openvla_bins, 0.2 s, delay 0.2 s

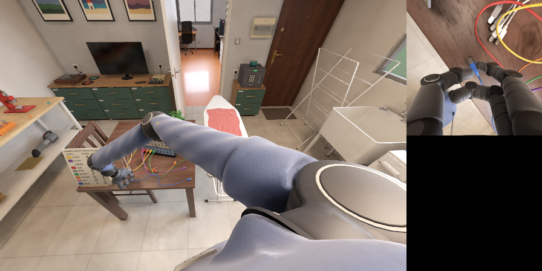R -530 329 1036, 3 51 86, 46 -77 44, 0, tips 0 -13 166, 15 12 176, -15 -25 119. Base. Camera 1736, 0 -72 -69

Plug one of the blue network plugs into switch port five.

126 130 129 128 128 128 0 128 128 128 128 128 128 128 128 128 128 128 128
